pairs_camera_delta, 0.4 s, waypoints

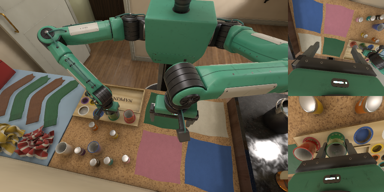R -195 107 824, 3 53 85, -98 -15 12, 59. L 91 84 465, 3 53 85, -98 -14 12, 110. Base. Camera 817, -3 -53 -85

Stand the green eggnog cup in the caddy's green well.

R: position x=+0 y=+4 z=+7 rotation rx=+0.0 ry=+0.4 rz=+0.1 grip=-4 | L: position x=+0 y=+0 z=+0 rotation rx=+0.0 ry=-0.1 rz=+0.0 | base forward=+0 left=-1 turn_left=+0.0
